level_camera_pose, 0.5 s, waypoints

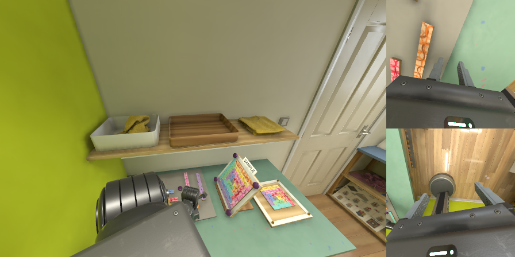R 492 396 -137, 0 100 0, 49 0 -87, 110. L -5 783 410, 3 100 5, 33 4 -94, 35. Base. Head 61 28. Camera 850, 0 47 88, 100 0 0
R623599216500600500549500413110 L499696352503600505533504406035 B500500500 E500500

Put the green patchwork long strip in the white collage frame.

L458696376499600505583503444035 E499500
